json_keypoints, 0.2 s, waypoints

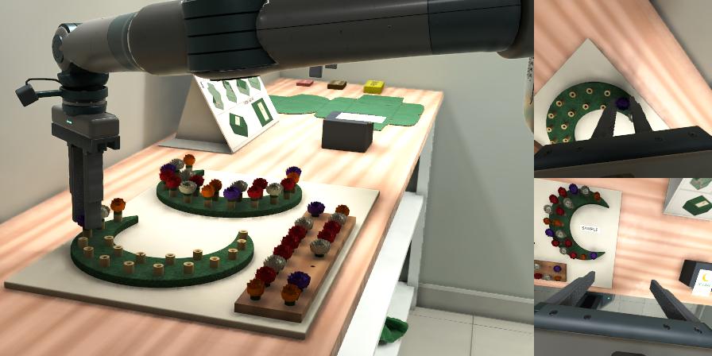R 516 -301 1103, 0 0 -100, 0 -100 0, 128. L 757 228 917, 0 0 -100, 84 -54 0, 30. Base. Camera 178 1230 1317, 27 -92 -28, -96 -29 4
{"right": {"points": [516.5, -300.7, 1222.8, 516.3, -226.8, 1102.8, 516.2, -374.8, 1102.9]}, "left": {"points": [756.9, 228.2, 1037.2, 777.9, 214.7, 917.2, 736.2, 241.7, 917.2]}, "base": [0.0, 0.0, 0.000]}

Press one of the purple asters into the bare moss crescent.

{"right": {"points": [516.3, -300.6, 1222.7, 516.1, -226.9, 1102.6, 516.0, -374.9, 1102.8]}, "left": {"points": [756.2, 228.4, 1038.9, 782.3, 211.5, 918.9, 730.3, 245.3, 918.9]}, "base": [-0.1, 0.0, 0.000]}
